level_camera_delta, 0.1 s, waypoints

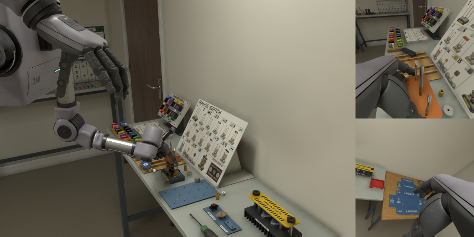R -163 153 599, 0 100 0, 99 0 -11, 96, tips 15 -12 123, 26 105 124, 5 106 125, -16 106 122, -40 102 103. L -62 659 1350, 49 84 22, 48 -5 -87, 69, tips 15 10 123, 26 -104 125, 5 -44 74, -11 -40 66, -27 -38 60. Base. Camera 752, -1 33 94, 100 4 0

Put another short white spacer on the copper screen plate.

R500500500 L492485496500500500501t500501500i500501500m500500500r500499499l500500500 B500500500
